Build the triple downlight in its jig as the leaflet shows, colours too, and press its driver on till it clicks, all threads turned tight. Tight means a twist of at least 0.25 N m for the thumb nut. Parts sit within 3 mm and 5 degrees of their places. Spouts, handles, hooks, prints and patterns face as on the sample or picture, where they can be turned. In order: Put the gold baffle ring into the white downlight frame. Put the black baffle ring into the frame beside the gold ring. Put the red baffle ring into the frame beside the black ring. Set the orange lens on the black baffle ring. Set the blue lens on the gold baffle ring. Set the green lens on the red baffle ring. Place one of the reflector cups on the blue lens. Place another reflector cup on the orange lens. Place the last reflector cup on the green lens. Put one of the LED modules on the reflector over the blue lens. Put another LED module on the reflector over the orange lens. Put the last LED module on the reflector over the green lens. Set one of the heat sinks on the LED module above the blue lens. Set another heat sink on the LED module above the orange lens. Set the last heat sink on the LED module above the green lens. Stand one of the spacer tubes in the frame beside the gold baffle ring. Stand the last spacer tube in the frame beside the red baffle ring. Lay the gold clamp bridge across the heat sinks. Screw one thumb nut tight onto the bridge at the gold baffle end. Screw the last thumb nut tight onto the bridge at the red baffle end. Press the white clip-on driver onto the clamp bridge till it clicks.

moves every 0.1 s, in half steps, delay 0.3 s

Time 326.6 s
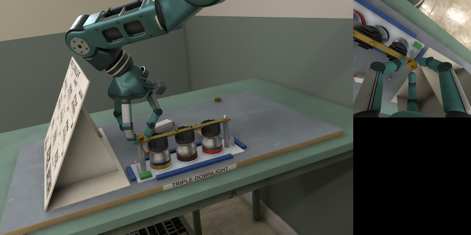C521 R470569411499600500413499450033t500475653i522512653m478512652e516494384

R502502500502416500500
R502504500502438500500
R500504500500458500500
R500502500500478500500
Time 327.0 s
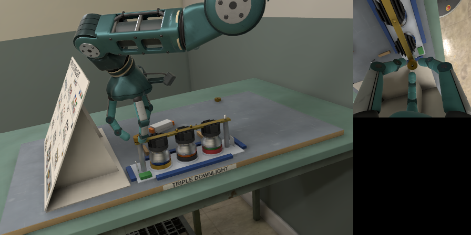C521 R470569411500600500464500407033t500475653i522512653m478512652e527506378

hold
hold
hold
R500502500
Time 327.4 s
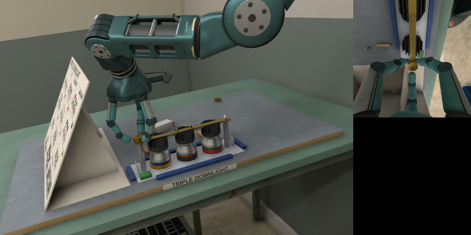C521 R470569411500600500483500401033t500475653i522512653m478512652e531509377

hold
R500502500
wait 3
Rt500506500i495497500m504497500
Rt500511500i490494500m509495500
Rt500511500m510494500
R500500500500502500500t500507497i490494495m509495496
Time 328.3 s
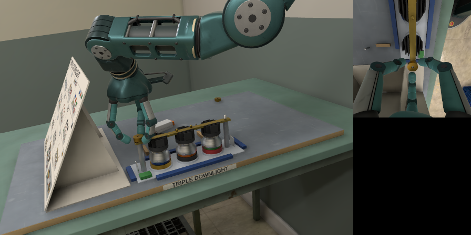C521 R470570411500600500483500402033t500475653i521512653m478512652e531509377

R500500500500504500500t500515490i478487484m519489486
R500500500500506500500t500521485i471483477m526485479
R498498501500510500500t500519489i475485482m523487484
R500496502500516500500t500522487i471483479m527485481
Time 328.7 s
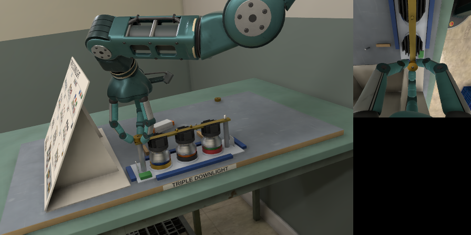C521 R470570411500600500482500402020t500482653i516510654m484509653e531509377

R500496502500526500500t500525485i468481474m530483477
R498496500500536500500t500524485i469482475m529483478
R498496500500546500500t500520488i473484480m525486482
R498496500502552500500t500523486i470482477m528484479
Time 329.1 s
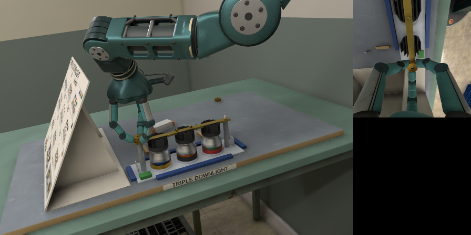C521 R470570411500600500473500404017t500484651i515509652m485508651e528507377

R500496500500556500500t500526483i467481473m531482475
R500496500500558500500t500528482i466480471m532481473
R500496500500558502500i466480471
R498496500500556502500i466480471
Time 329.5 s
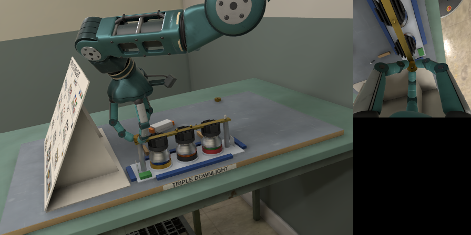C521 R470570411500600501443501418017t500483651i515509651m486508651e522501380

R498496500500548502500i466480471
R500496500500536502500
R500496500500520502500
hold
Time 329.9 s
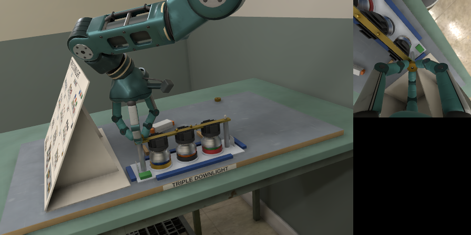C521 R470570411500600500416500446017t500484651i515509651m486508651e516494383

Rt500525484i464479470
hold
Rt500519489i471483480m526485482
Rt500507497i489494495m510494495
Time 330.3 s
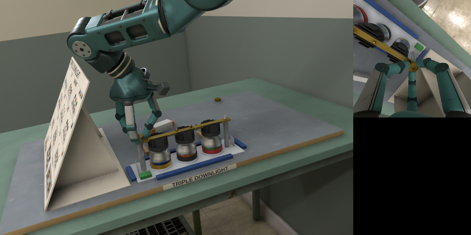C521 R471570412499600500410499456016t500486650i516509652m486508651e516493384

Rt500499500i500500501m499500500
Rt500499500i501500500
Rt500499499i501501499m499501499
Rt500499499i501501499m499501499
R499500498t500498499i503502499m497502500
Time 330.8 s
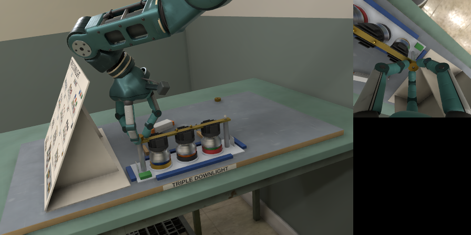C521 R470570412499600500410499457021t500483651i518511653m484509651e515493384

Rt500498499
Ri502501500
hold
hold
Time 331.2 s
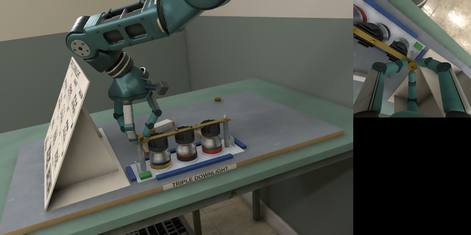C521 R470570411499600500410499457027t500480651i521512652m482511651e515493384

Rt500501500
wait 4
R500484500t500492501i505503500m494503500
R500470500500496500500t500489502i506504500m492505501
R502474500500486500500
R504488501500476498500t500494501m495503501
R506492508500468498500
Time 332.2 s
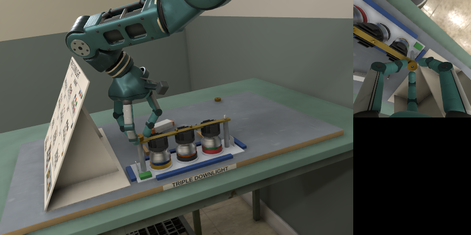C521 R470568411499600500410499457033t500476651i523513652m479512651e516494384

R511492513500462500500
R520492521500460500500
R524494528500460500500
R530494536500460500500
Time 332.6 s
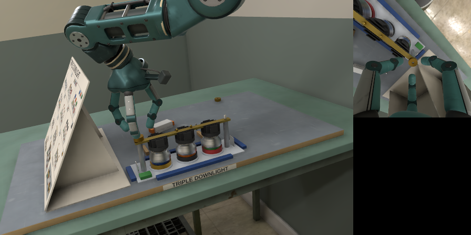C521 R471564412499600500420499441046t500468652i527516652m473516652e521499382

R535494542500460500500
R542494547502460500500
R546496555502460500500
R553498560500460498500
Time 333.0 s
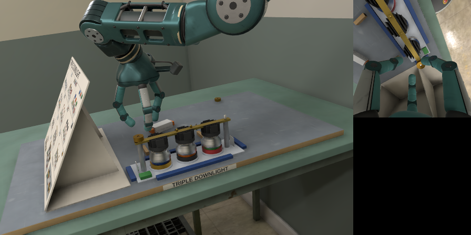C521 R476563419499600500440499420047t500468652i527516652m473516652e529506382

R558498568500460498500
R564498575502460500500
R567500578502462500500
R561500569500468500500
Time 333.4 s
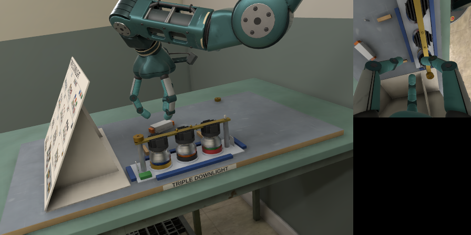C521 R486562430500600500466500406047t500468652i527516652m472516652e540512385

R550500557500474500500
R535500542502482500500
R522500526502488499500
R510500511
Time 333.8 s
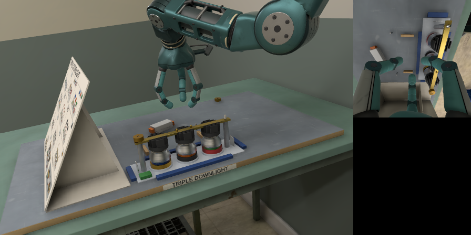C521 R499562445500600499490499400047t500468652i527516652m472516652e549515388

hold
R500500500
hold
B501500500
